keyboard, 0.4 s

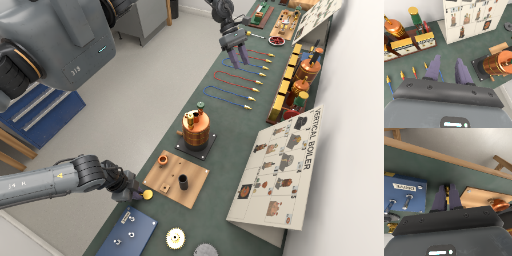R -222 763 224, 26 97 0, 0 0 100, 12. L 188 522 671, 39 71 -59, -84 0 -55, 38. Base. Camera 779, -2 82 57, 100 2 0

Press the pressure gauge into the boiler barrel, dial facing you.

R> d6 r20 w3 i1 q2 l2 x12 L> a20 r3 s32 k2 e7 z14
